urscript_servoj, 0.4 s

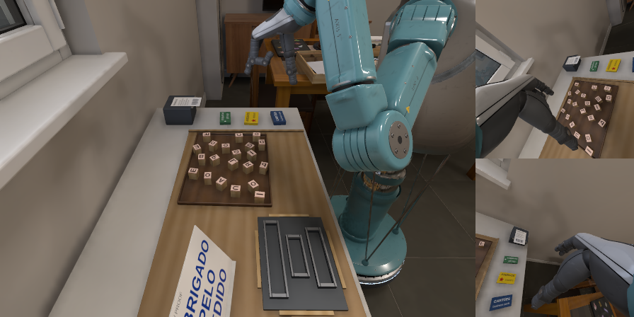R joints 131 0 -84 81 -96 95 -99, 477 74 448, 0 0 -100, 100 0 0, 96, tips 15 -12 123, 21 106 124, 4 106 125. L joints 4 65 55 137 85 -110 26, 324 413 338, 0 0 -100, -100 1 0, 70, tips 15 12 123, 16 -102 125, 6 -44 74. Torso joints 281. Base. Camera 83 921 555, 42 -65 -64, -84 -54 -1
servoj([2.2800, -0.0027, -1.4706, 1.4115, -1.6699, 1.6536, -1.7321]) # right
rq_move(0) # right
set_thumb([0.015, -0.012, 0.123]) # right
set_index([0.021, 0.106, 0.124]) # right
set_middle([0.004, 0.106, 0.125]) # right
servoj([0.0655, 1.1260, 0.9581, 2.3958, 1.4776, -1.9265, 0.4624]) # left
rq_move(70) # left
set_thumb([0.015, 0.012, 0.123]) # left
set_index([0.016, -0.102, 0.125]) # left
set_middle([0.006, -0.044, 0.074]) # left
set_torso([0.281])
set_base([0.000, 0.000, 0.0000])

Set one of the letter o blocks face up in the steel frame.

servoj([-0.1265, 1.0321, 0.9571, 2.3095, 1.4311, -1.7315, 0.1400]) # left
rq_move(137) # left
set_thumb([0.015, -0.003, 0.125]) # left
set_index([0.016, -0.079, 0.125]) # left
